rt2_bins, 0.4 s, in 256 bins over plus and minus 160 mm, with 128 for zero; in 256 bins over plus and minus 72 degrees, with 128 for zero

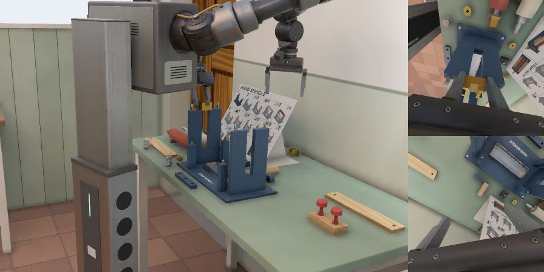R 418 -329 321, 0 0 -100, -43 90 0, 110. L 324 -24 243, -15 -38 -91, 93 -36 0, 42. Base. Camera -909 -1165 582, 71 65 -27, 68 -73 3

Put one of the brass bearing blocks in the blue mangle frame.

0 128 128 128 128 128 128 0 128 128 122 128 128 128 186 128 128 128
